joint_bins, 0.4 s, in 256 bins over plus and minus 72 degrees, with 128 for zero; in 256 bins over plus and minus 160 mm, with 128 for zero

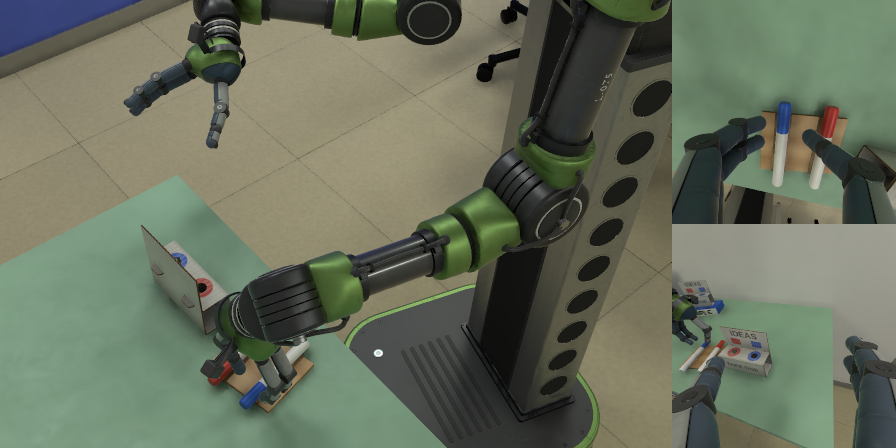R joints 26 -9 105 74 -105 14, 499 -182 199, 75 55 -35, 60 -80 3, 126, tips 0 -75 145, 12 74 147, -12 74 147. L joints 6 2 93 37 -79 112, 507 199 49, -1 0 -100, 50 -87 0, 40, tips 0 29 146, 12 -28 146, -12 -28 146. Torso joints 716. Base. Camera 645 835 1047, -25 -63 -73, -93 37 0

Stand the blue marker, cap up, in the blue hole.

128 128 128 128 128 128 254 128 128 128 128 128 128 128 128 128 128 128 124 129 131 125 60 128 127 127 128 128 128 128 129 128 128 128 128 128
